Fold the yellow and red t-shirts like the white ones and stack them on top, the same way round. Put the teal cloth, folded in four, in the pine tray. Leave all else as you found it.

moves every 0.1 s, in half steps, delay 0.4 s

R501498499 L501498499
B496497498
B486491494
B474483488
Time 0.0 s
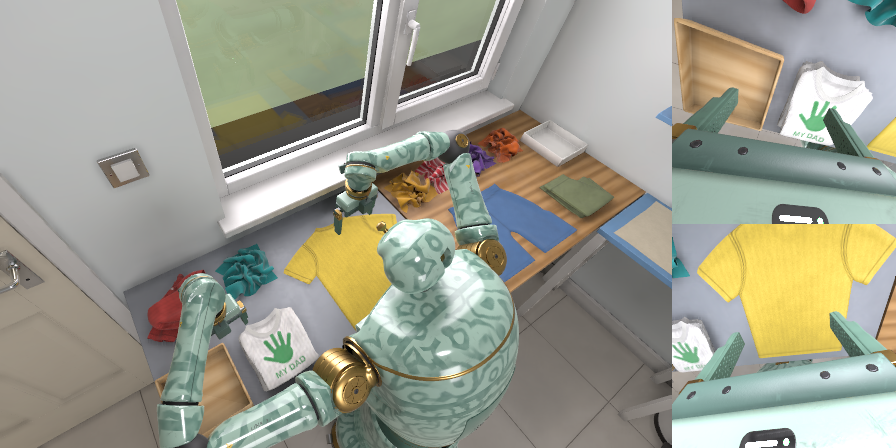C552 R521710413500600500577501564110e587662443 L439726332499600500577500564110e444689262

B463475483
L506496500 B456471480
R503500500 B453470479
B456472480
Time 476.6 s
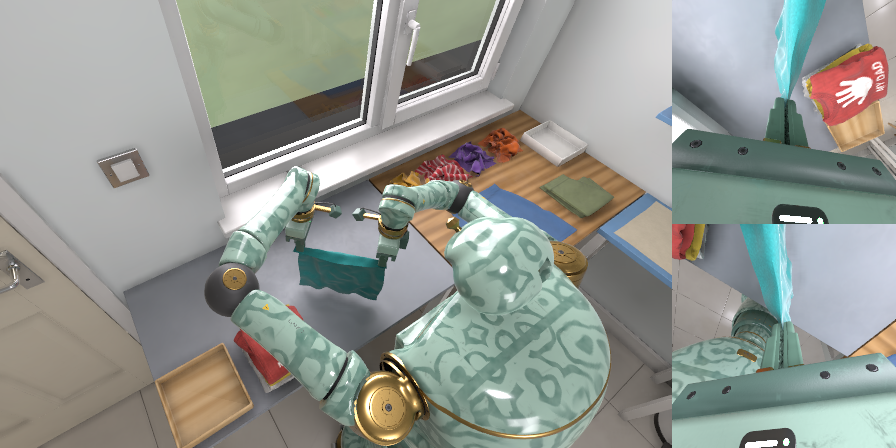C552 R539705374498600491520509598002e592683416 L485704385498600491480491402002e461645322

R503512511499498499500 L502508510
R505516515 L502514515
R505516518e519504506 L505516518
R504518520e522504509 L505520521497500500500
R505520524 L505520524
R507522528 L506522527
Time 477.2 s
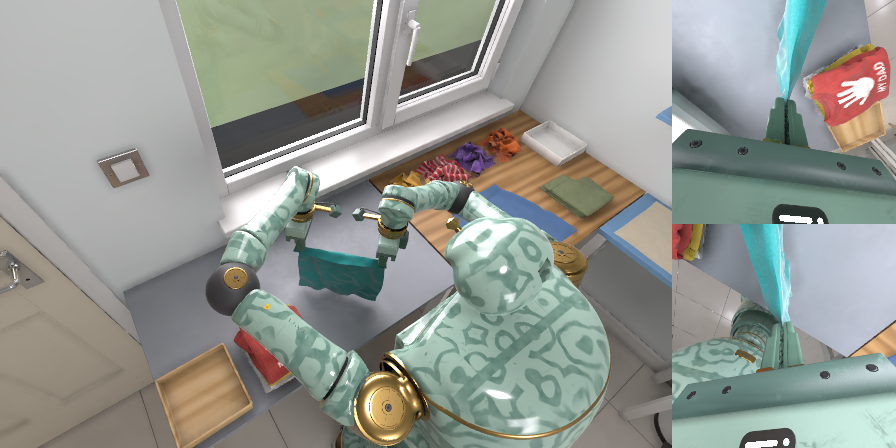C552 R539706375498600491519509598002e593684417 L486705386498600491480491402002e461646323

R507522531 L508524529
R509524532 L509524532503500500500
R509526535503502500500 L507524536506500500500
R509526538504502498500 L509526538506500500500
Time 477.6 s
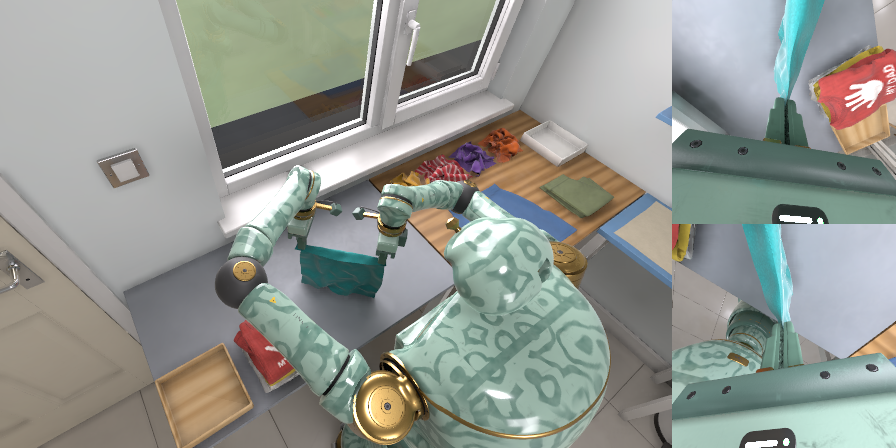C552 R540710380499600490519510598002e597685418 L486709391498599490480489403002e464648328

R508528539506500500500 L510528539506500500500
R509530538506500500500 L509530538506500500500
R509532538507500498500 L509532538508500500500
R509532538508500497500 L509534538510500498500
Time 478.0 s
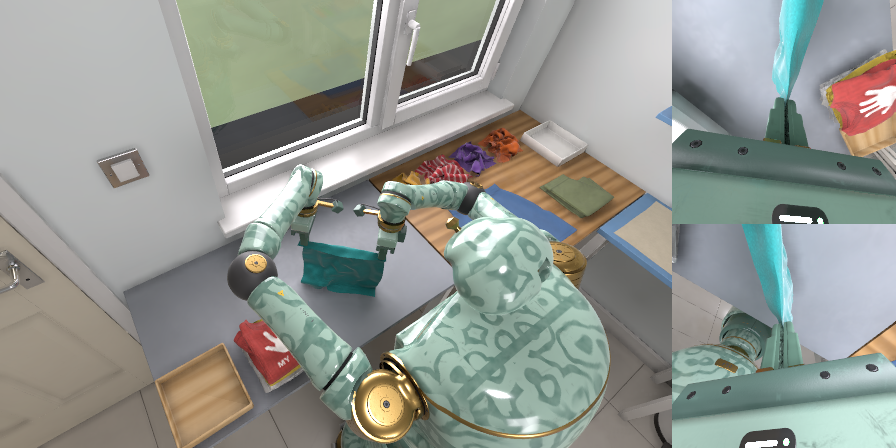C552 R541716387499600491519509598002e603688419 L488715398499600491480491402002e468652333

R509534538510500498500 L509534538510500498500
R510536536508500500500 L509536538510500498500
R510536536508500500500 L510536536510500498500
R507536536510500498500 L507536536511500499500
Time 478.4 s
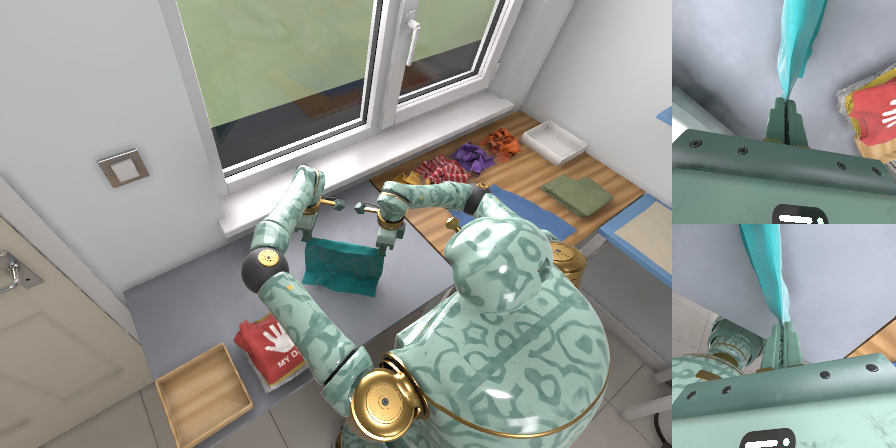C552 R543722395500600495519505598002e608689420 L489721406499600495480494402002e472657339

R507534536513500498500 L507534536511500499500
R509532535513500498500 L509532535513500498500
R507532534513500498500 L509530535513500498500
R507530534513502498500 L507530534513500498500
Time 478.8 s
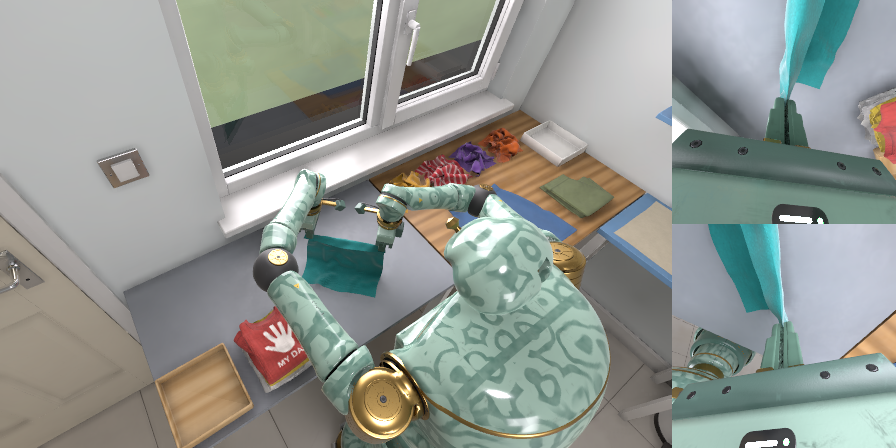C552 R545730403501600501519499598002e612691420 L491729414501600501481501402002e477663343

R507528534513500498500 L507530534514500496500
R509528532514500496500 L509528532515500498500
R507526528514500496500 L508526529515500498500
R507524525514500496500 L507524528514500496500
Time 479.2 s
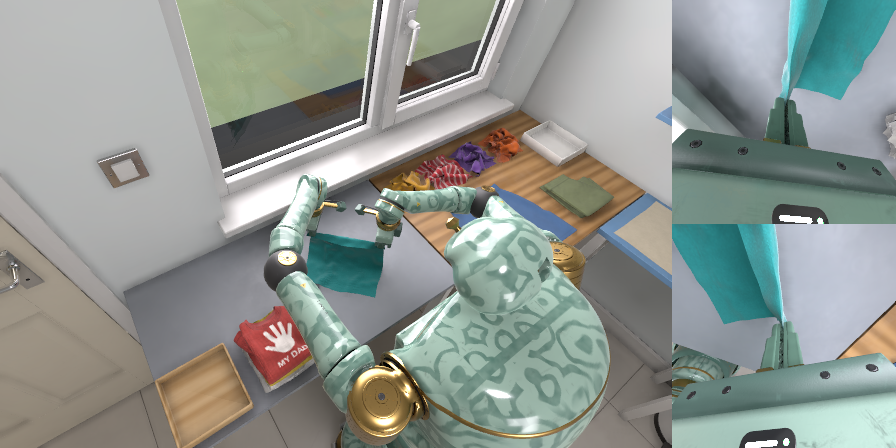C552 R546737411502600509519491598002e615692420 L493736422502600509481509402002e481669346

R506522527514500499500 L506522527514500496500
R505520524513500498500 L505522524513500498500
R505518521513500498500 L504518522513500498500
R504514520513500498500 L505516521513500498500
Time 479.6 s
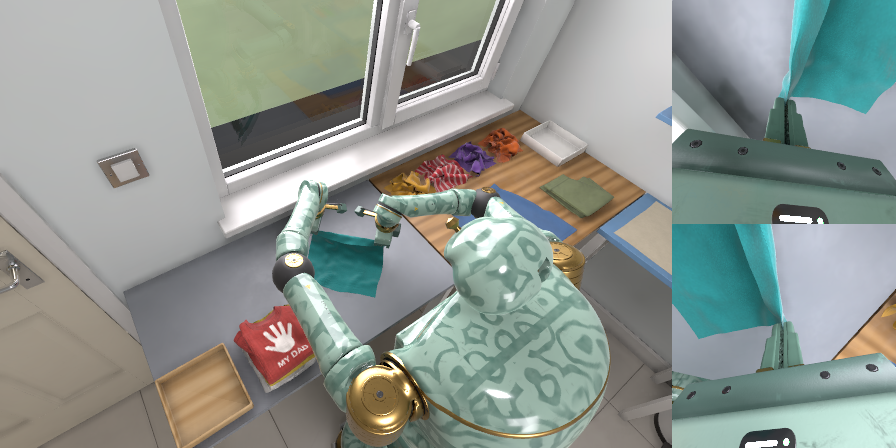C552 R548743418505598518519481596002e616693420 L494742428503598518481519404002e484675347

R504514517510500498500 L505514518511500499500
R504512514507500498500 L506512514510500498500
R503508511506500500500 L503508511507500498500
L500504506
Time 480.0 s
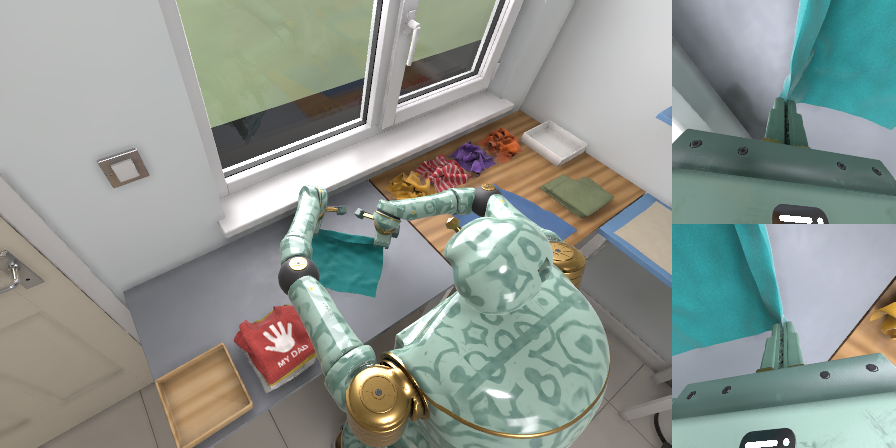C552 R549748423506596527518472594002e616691421 L495747434506596527482527406002e487679348

R500500500503500500500
R501500499
hold
hold
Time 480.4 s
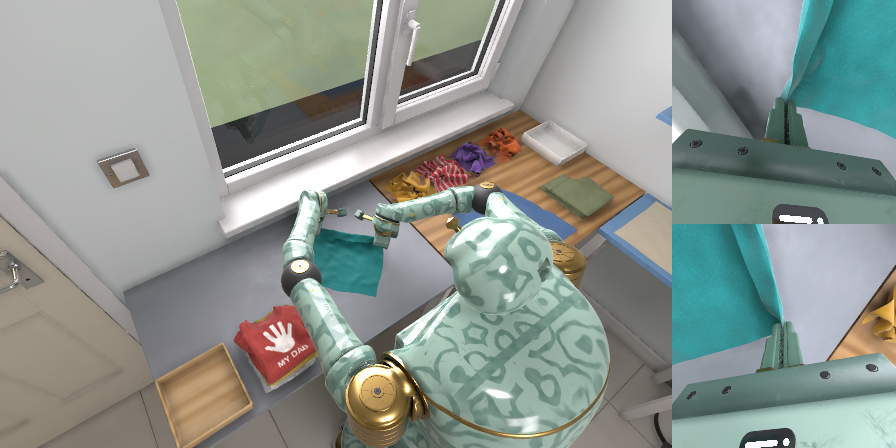C552 R549751426507594533518466592002e616689421 L496750437507594533482534408002e488682348

hold
R500494494497500500500 L500496494
R497490489494500500500 L497492489497502500500
R496486486494500500500 L495486485496502502500
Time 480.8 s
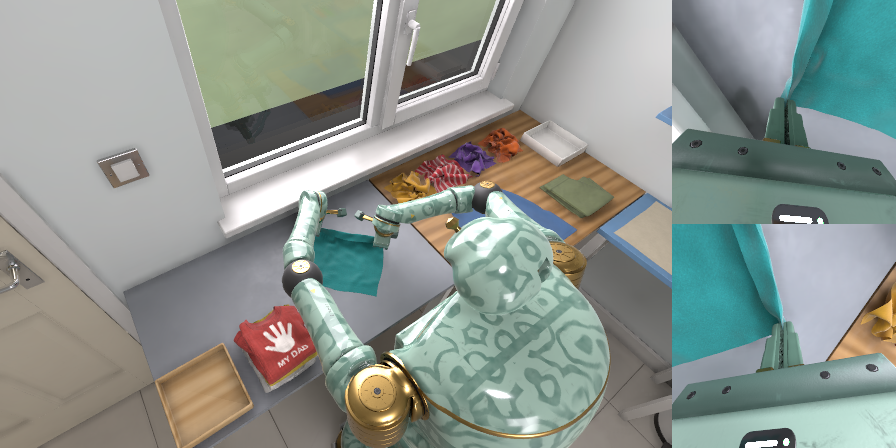C552 R549751427507594534518465592002e616689421 L496750437507594533482534408002e489682348

R498484482494500500500 L498484482493500502500
R498484479493500502500 L498484479493500502500
R496484478492500503500 L496484478492500500500
R496486475490500502500 L494486473490500502500
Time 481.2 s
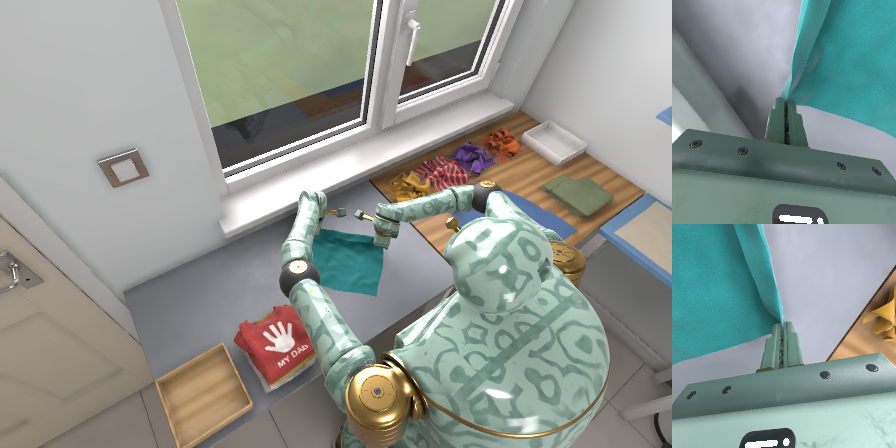C552 R549750425507595532518468593002e616688422 L495749436507594532481533407002e487682347

R496488472490500502500 L494488471490500502500
R494492468490500502500 L496492469490500502500
R494496465489500503500 L494494465487500502500
R494496462489500503500 L494496462487500502500
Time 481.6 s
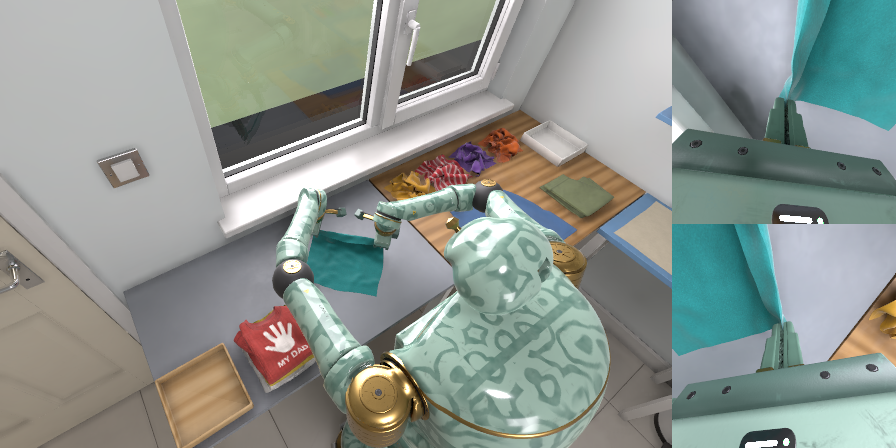C552 R548747421505596526519473594002e615688422 L495746432506596527481528406002e484679346

R494496462487500502500 L494496462487500502500
R493498464487500502500 L493498464489500503500
R493500464489500503500 L493498464489500503500
R496504466492500503500 L494502465490500502500
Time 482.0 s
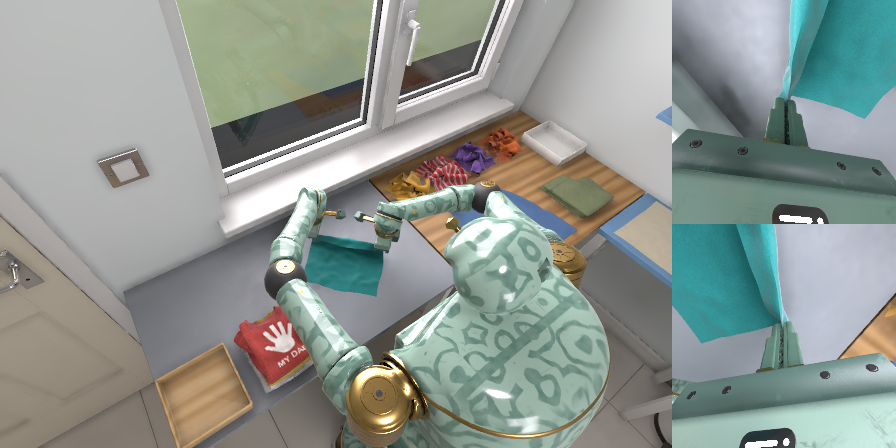C552 R547745414504598519519481596002e615688422 L493745425504598520480520404002e480676344

R494508468490500502500 L496508466490500502500
R494514471492500500500 L494516468492500500500
R496518472493500502500 L496518472492500500500
R496520475493500502500 L496520475493500502500
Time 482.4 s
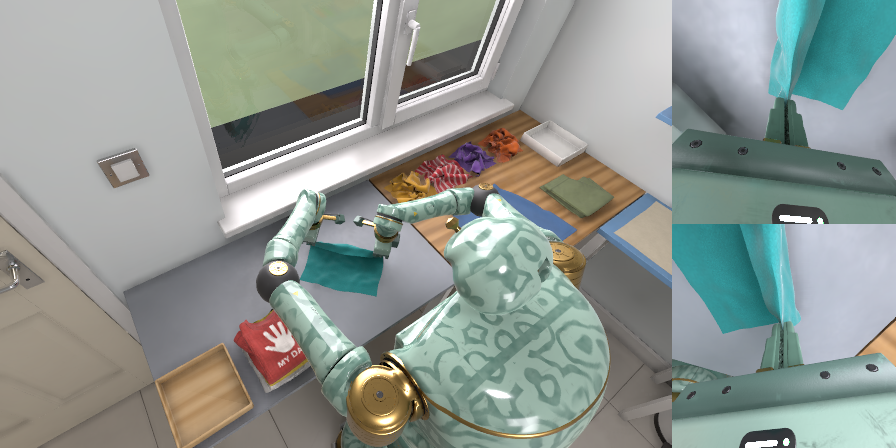C552 R546745407502599511519489597002e614691421 L492744418502599512480512403002e476674342

R496522478 L496522478493500502500
R496522480496500502500 L496522480
R498520482496500502500 L496520483496500502500
R498516487 L496516486
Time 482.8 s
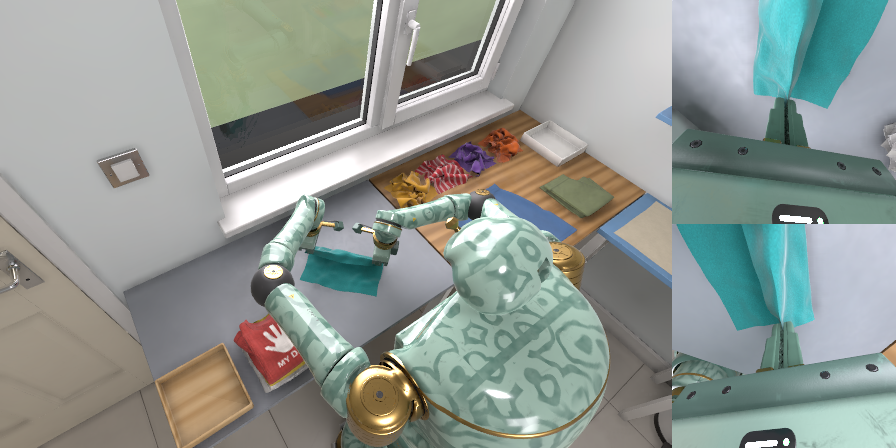C552 R545748401502600505519495598002e613695419 L491748411501600506480506402002e474674340

R498514490499500501500 L499512489497500500500
L501508493
L500502497
R501498499
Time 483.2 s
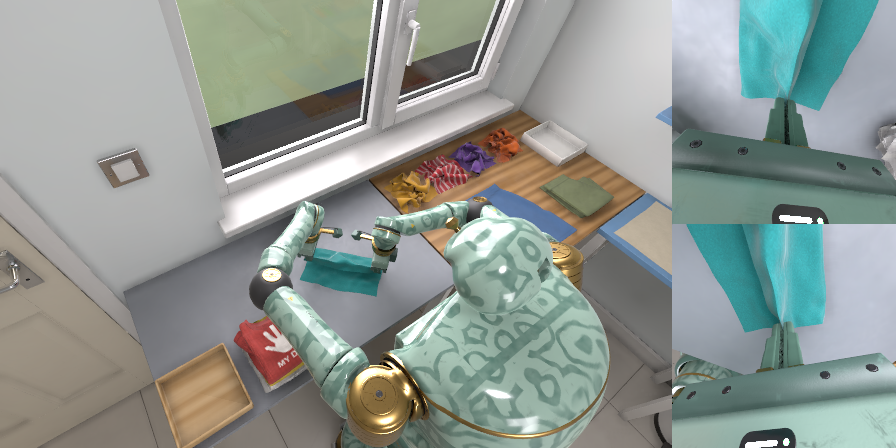C552 R544753397501600502519498598002e613700416 L490752408500600503480503402002e473676338

hold
hold
hold
hold
R498502496 L501500499
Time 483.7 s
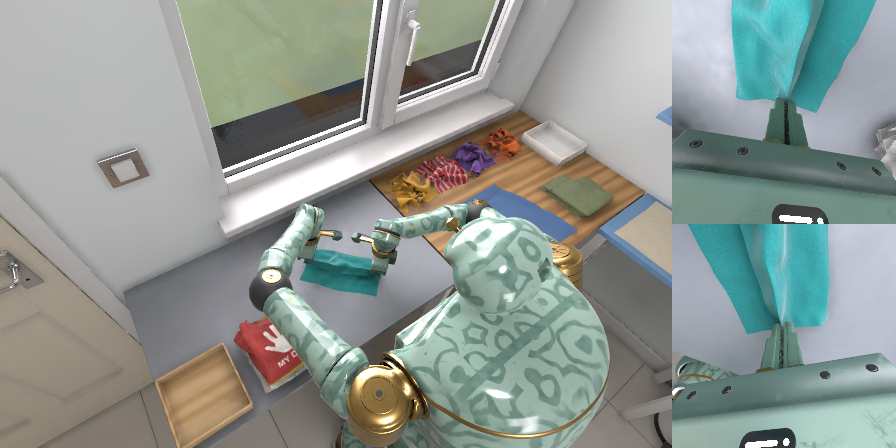C552 R544754396500600502519498598002e613702415 L490754406501600502480502402002e473677338

R500504492499498499500 L501502496
R498506487497498500500 L501506490
R496508486497498500500 L501508490
R496510486499496501500 L501510490
R498512487499496501500 L500510492
R498514487499496501500 L500512492
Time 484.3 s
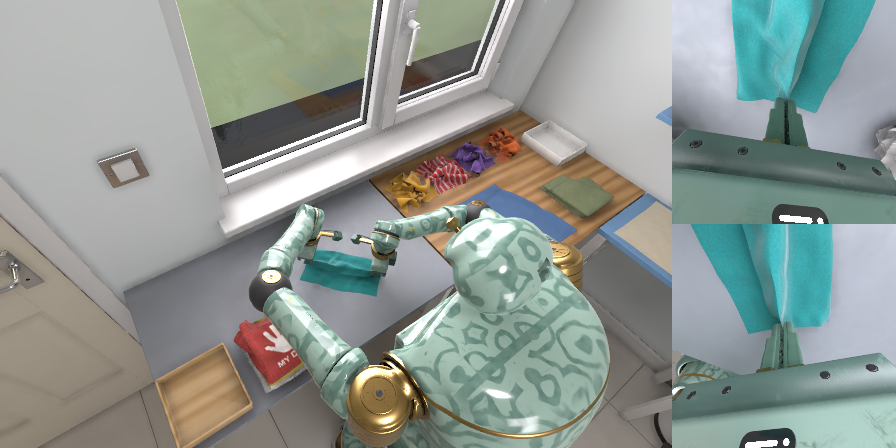C552 R544755395501600501519499598002e612703415 L490754406501600502480502402002e472677338

R498514490500496500500 L500514492
R498514493500496500500 L501516493
R500514494500496500500 L500514494
R501512496 L501512496
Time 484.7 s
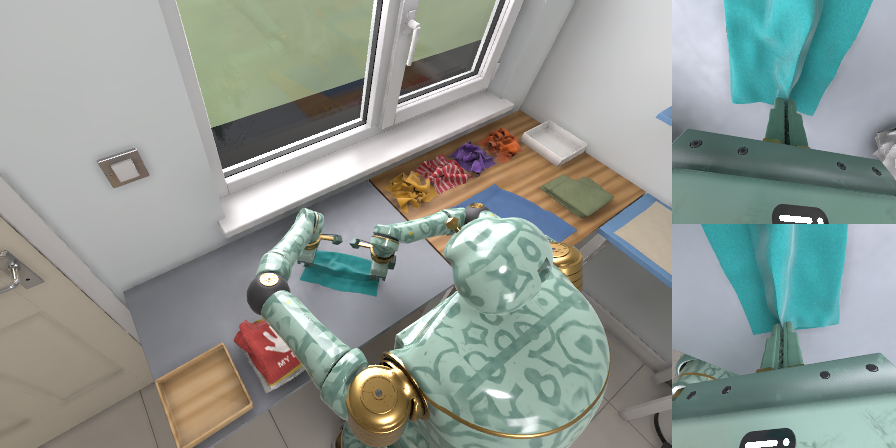C552 R543758392500600500516500599002e612704414 L490757404501600502480502402002e471678337

R501510496500498500512 L500508497500500500512
R500506492500498500500 L498506490499500501500
R498502487500496500508 L496506486499500501515
R498498487500494500500 L496502486
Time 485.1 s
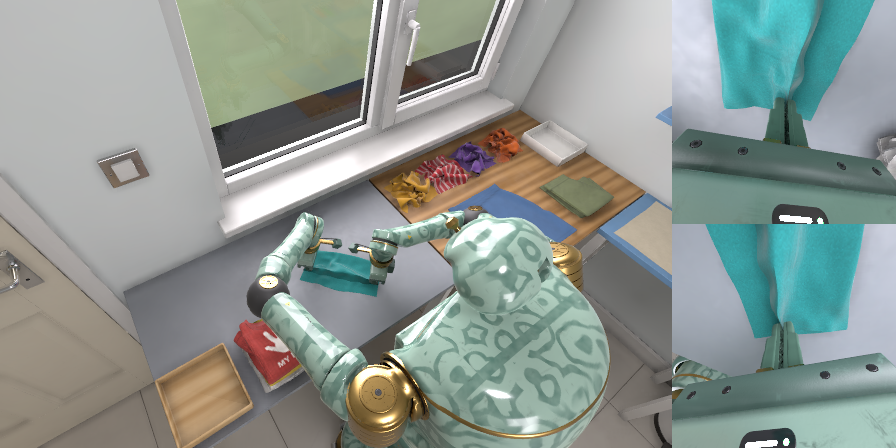C552 R543761391500600500513500599002e612706413 L490760403501600502480502402002e471680336

R499498489500494500508 L498498487500500500508
R499498489500496500500 L499498489
R499498489500496500508 L500498492500500500508
R499498489 L498498490
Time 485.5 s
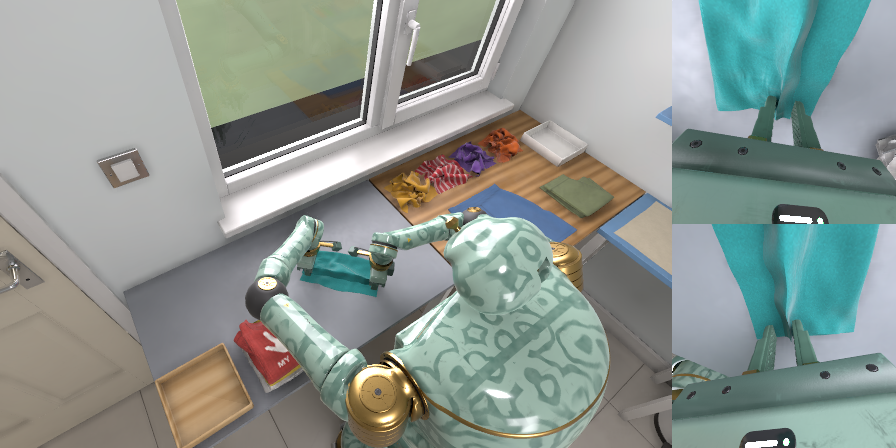C552 R543762389500600500511500599022e611707412 L490761401500600502480502402022e470681335

R501500490500498500504 L498498490500500500504
R500500492500498500500 L498500490
R500500494500496500500
hold
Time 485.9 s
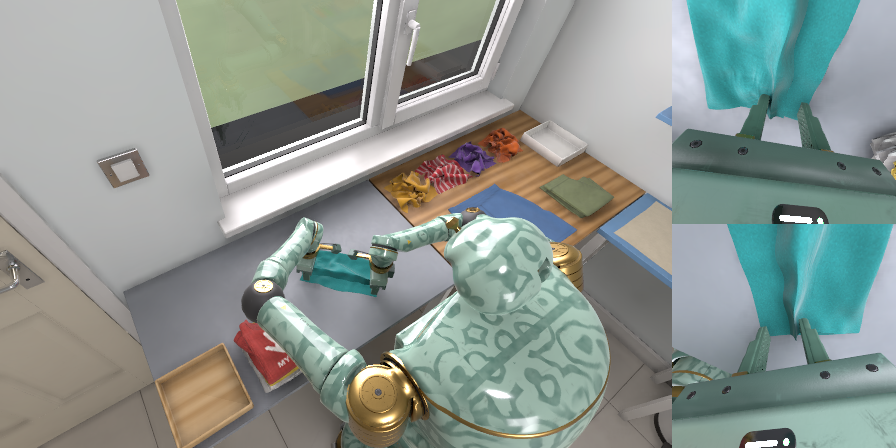C552 R543762387500600500508500600038e610707412 L489761399500600502480502402038e469681334

L501498499
hold
hold
R502496504501502501490 L500498503497500500494
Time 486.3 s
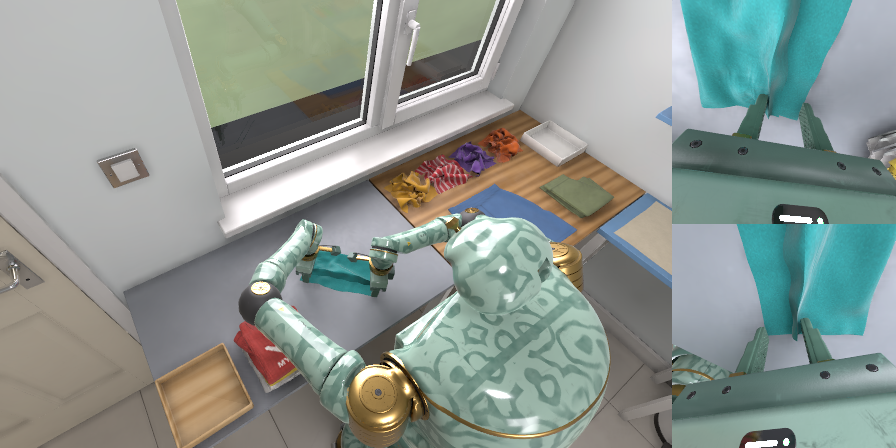C552 R543762385500600500506500600042e610707412 L489761398500600502480502402042e468681332

R502492510501506501480 L502498507496500499488
R501494511 L503498508
R501498511500504500490 L502498507500500500494
R501498511500506500500 L500500506
R501498511500506500494 L502498507500500500494
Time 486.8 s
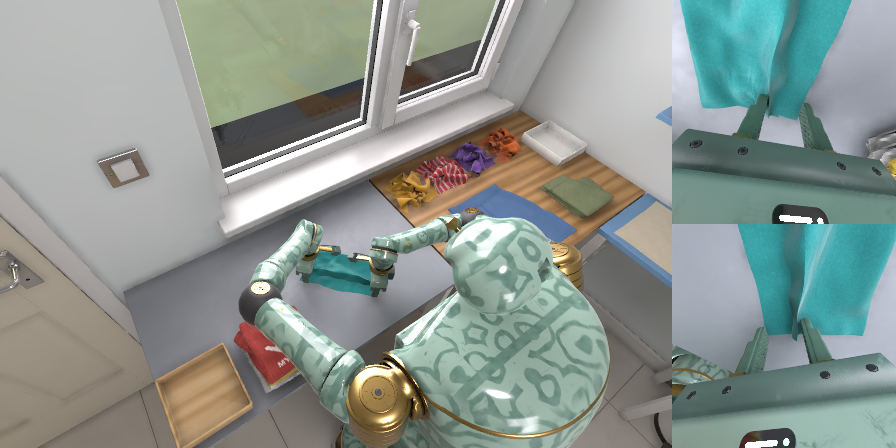C552 R543762386500600500506500600041e610707412 L489761398500600501480501402041e468680333

R502500510500504500494 L502498507
R502500507500504500495 L502498507500500500495
L500500506
L502500504
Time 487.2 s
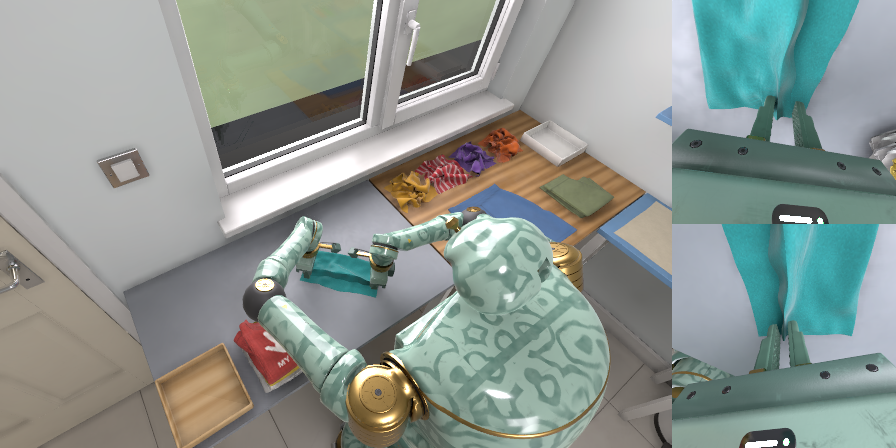C552 R543761388500600500510500599012e611706412 L489761400500600500480500402024e469681334

hold
R500498500
hold
hold
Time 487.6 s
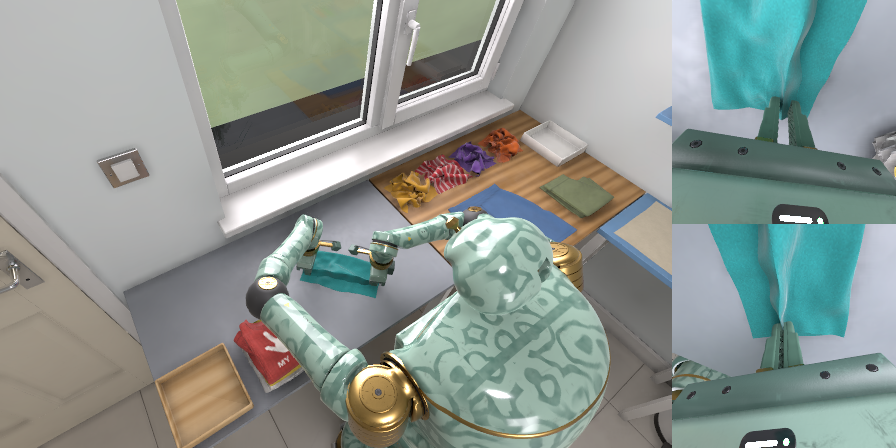C552 R543761390500600500513500599002e611707412 L490761401501600499480500402013e471681336

hold
R500494497490500502500 L503498500500498503500
R500490494480500504500
R500490492478500504500
R499492489478500504500
R500500492485500502500
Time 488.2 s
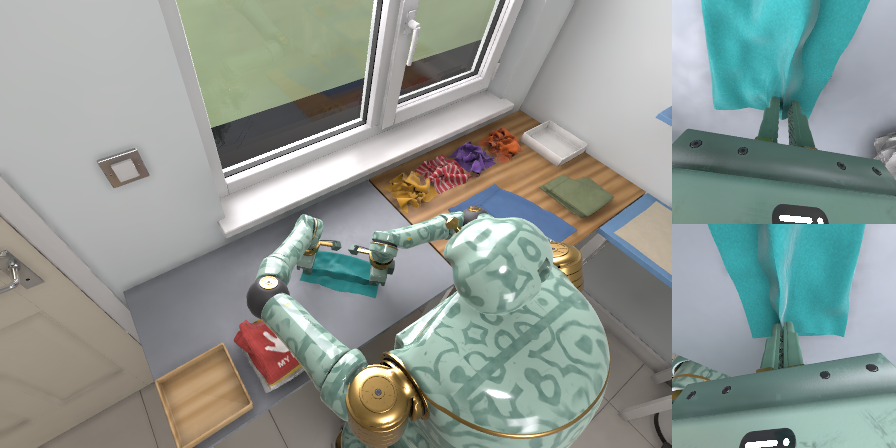C552 R543761390500600500513500599002e611706412 L490761401501600499480500402013e471681336

R500506497493500502500
R501512501503500500500 L500500500
R503512506510500498500 L500502500
R502510507515500498500 L501502499
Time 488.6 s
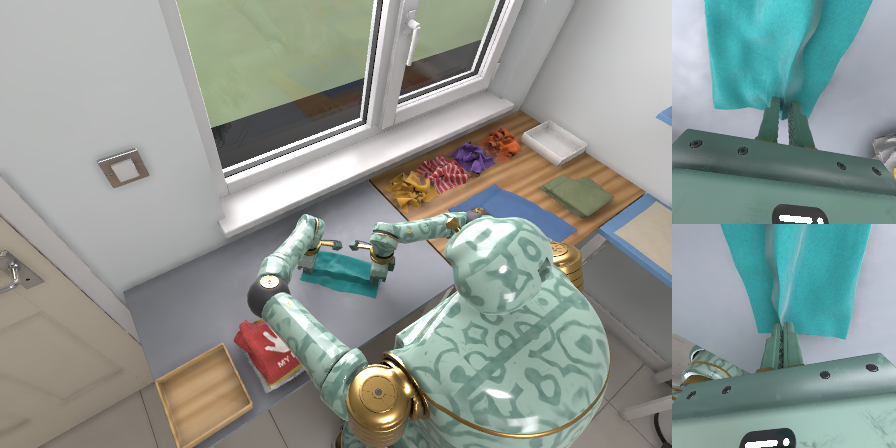C552 R542759388498599485513515598002e614708412 L490761401499600499481499402013e471681336

R500506508518500498500 L501502499
R502506507518500498500
R503508506517500496500
hold
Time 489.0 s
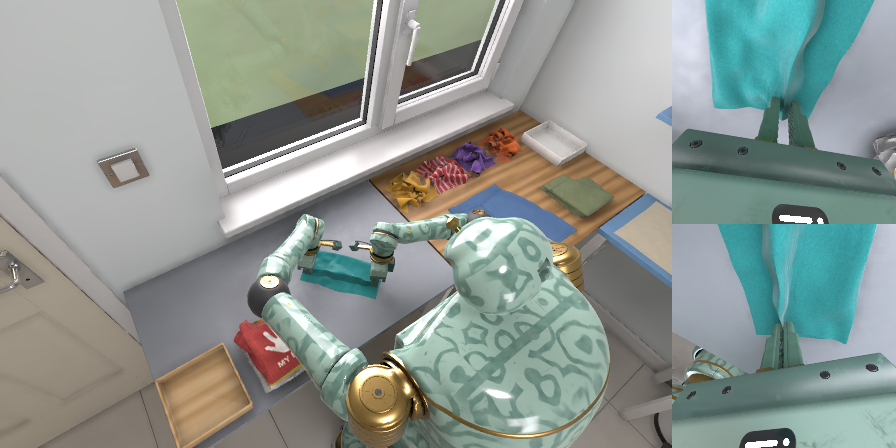C552 R543761389498599485513515598002e614709411 L490761402499600499481499402013e472681336

R500502500506500500500
hold
hold
R501502501499500499500 L499502499
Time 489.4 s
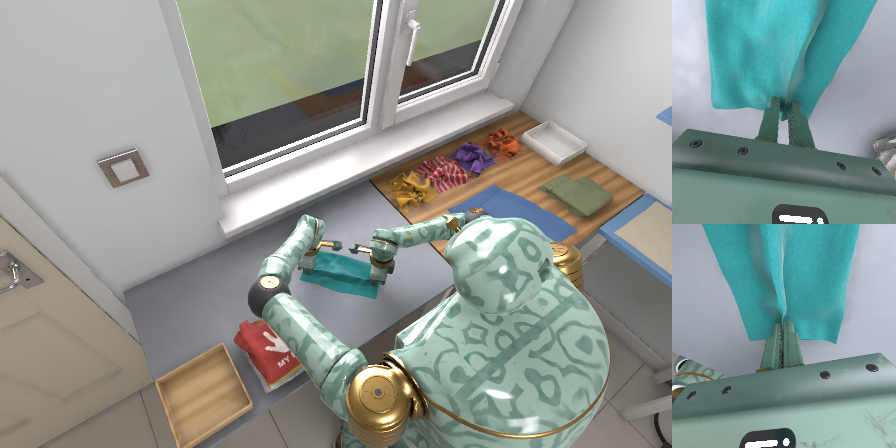C552 R543762390499600498513503599002e612707412 L490762401499600499481499402013e472681336

L499504499501502499500
hold
R501502499501498499511 L501502499500500500504
R501502493 L500502497
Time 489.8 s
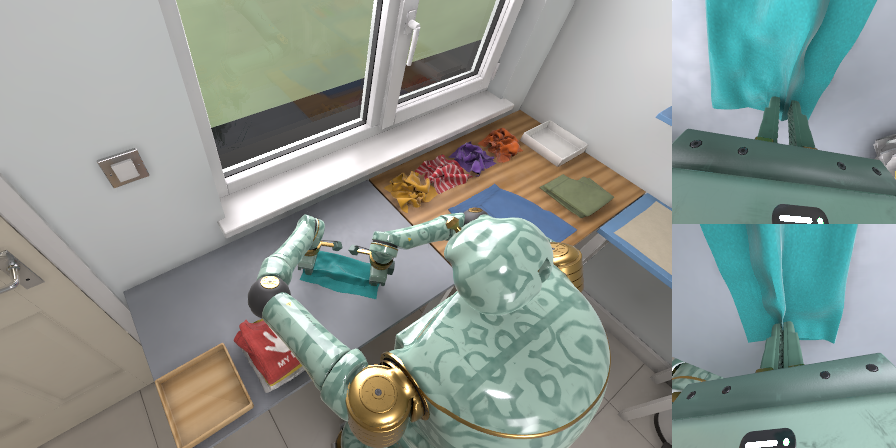C552 R543762391499600500513500599002e612707412 L490761401499600499481499402013e472681336

R499500489500496500506 L501502496500500500504
R499498489500496500500 L500500494
R500500492500496500505 L500500494500500500504
R500500494500496500500 L500502494
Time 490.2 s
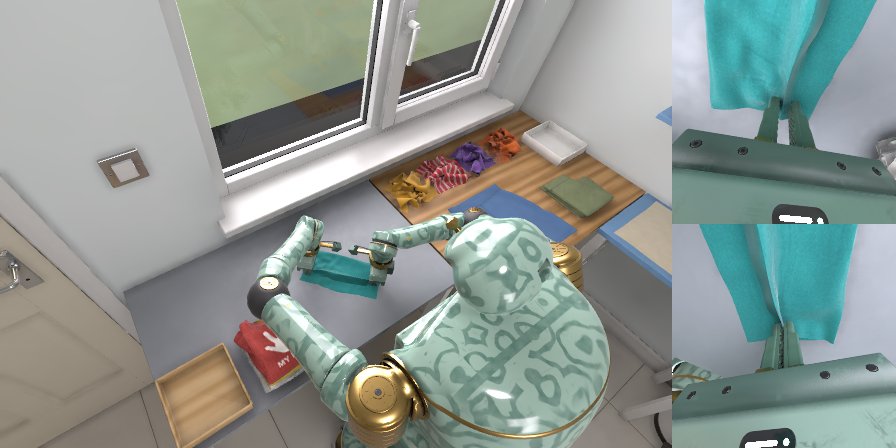C552 R543762391500600499512501599012e612707412 L490762401500600500480500402017e471682336

R501498493500496500505 L500502494499500499504
R500498492 L498500493
R498500493500498500505 L498502493500500500504
R500500494500498500500 L498502493
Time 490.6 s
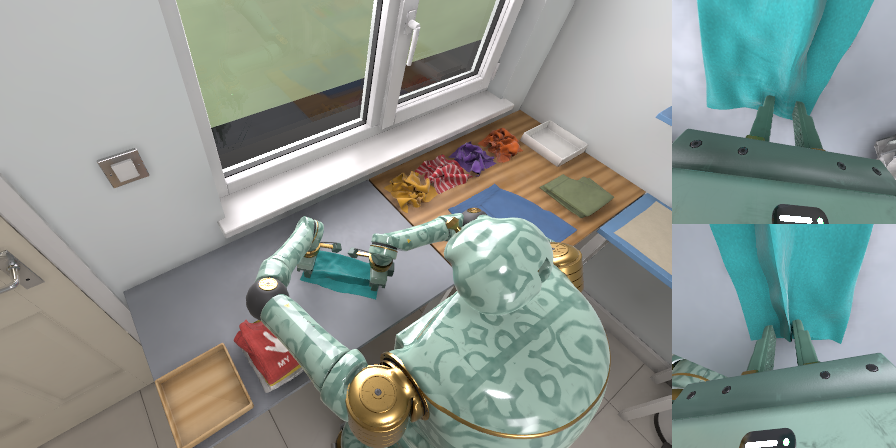C552 R543763389500600500510500600023e611707412 L490762401500600500480500402025e471681335

R500498494500498500504 L500500494500500500503
R500498494500498500500 L500500494
R500500494500498500503 L500502494500500500504
R501500496500498500500
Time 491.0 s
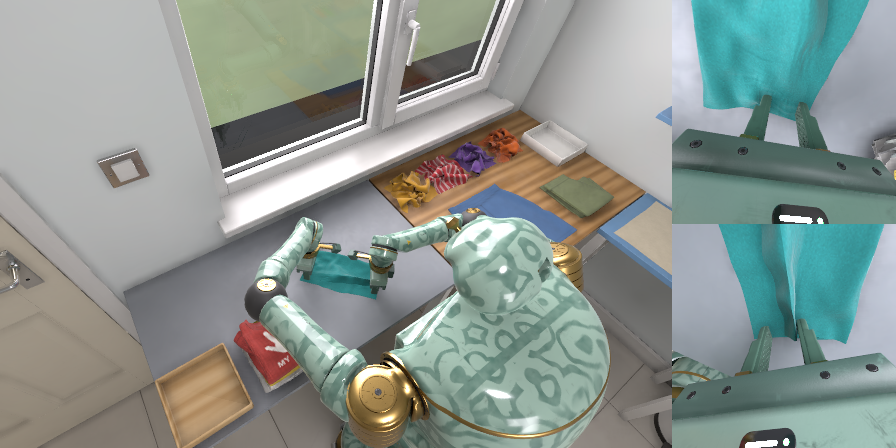C552 R543763387500600499508501600033e610707411 L490762400500600500480500402033e470681334

R501500496500498500500 L500500494
hold
hold
hold
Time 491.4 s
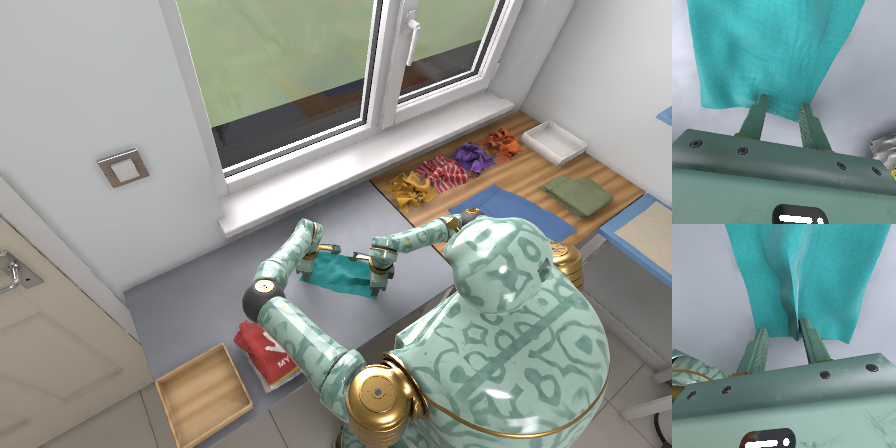C552 R543763386500600499506501600040e610707411 L489762399500600500480500402040e469681334

R500494500
R500492500501500501491
R500492506
R502494510500500500491
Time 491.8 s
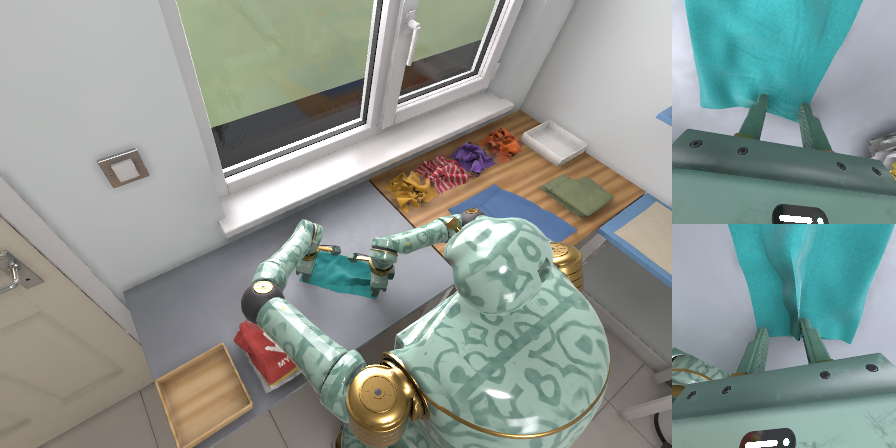C552 R543763386500600499505501600040e610708411 L489762398500600500480500402040e469681333

R501496514500500500500
R501498514500500500491
R502500513
R503500511
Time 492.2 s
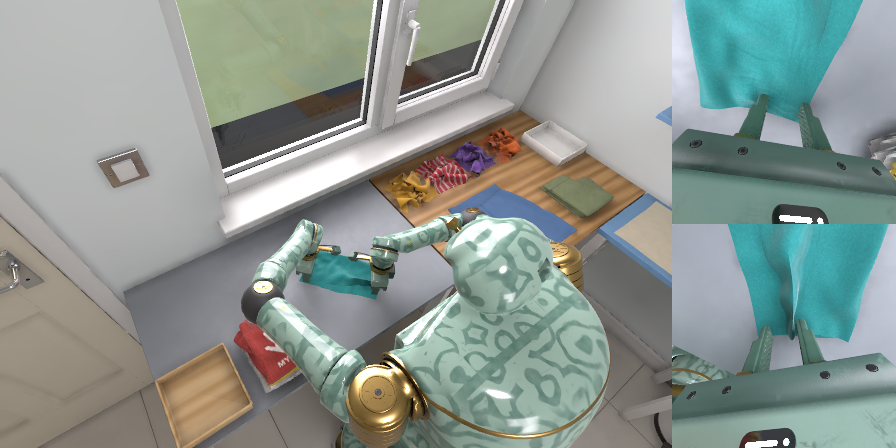C552 R543761387500600500505500600022e610707412 L489762398500600500480500402040e469681333

R503502508
R500504506
hold
hold
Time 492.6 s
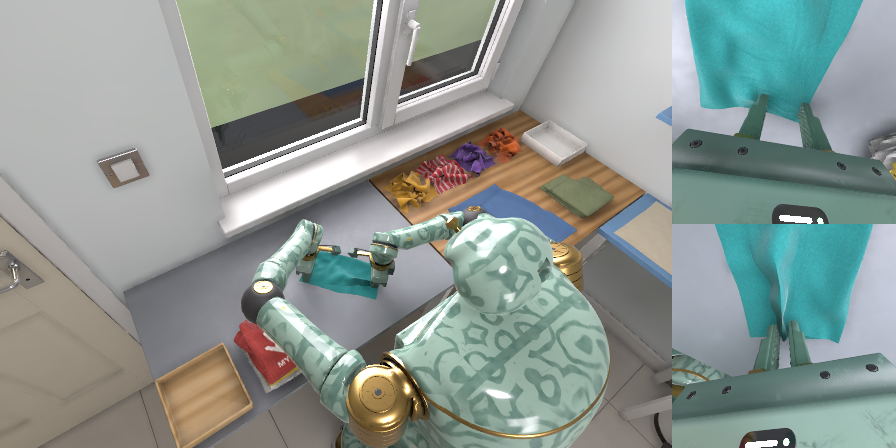C552 R543761390500600500505500600013e611706412 L489762398500600500480500402040e469681333

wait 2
R501500499
R501502501
R502504504503498500500
hold
R500502500
